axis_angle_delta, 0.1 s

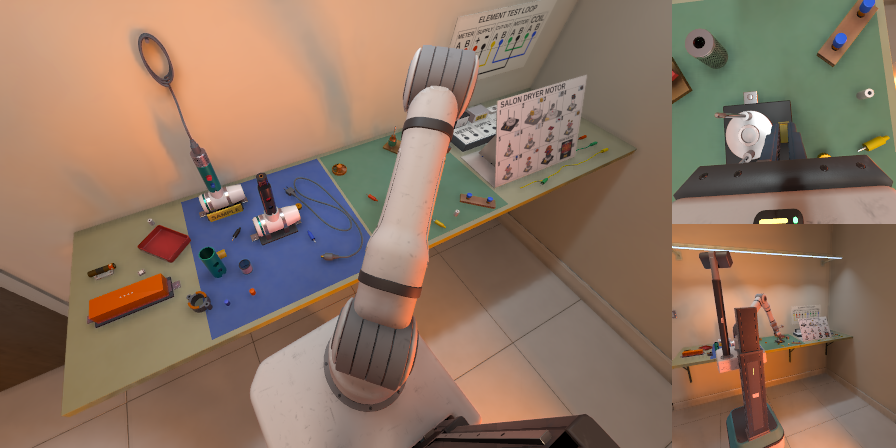R 427 -508 35, -3 -38 -92, -100 8 0, 10. Base. Head -31 53. Camera -13 112 751, 51 -31 -80, -51 -86 0

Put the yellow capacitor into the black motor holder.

position: 0.0 0.0 -0.8; rotation: 0.85 0.52 -0.04 0.1; gripper: 0.0
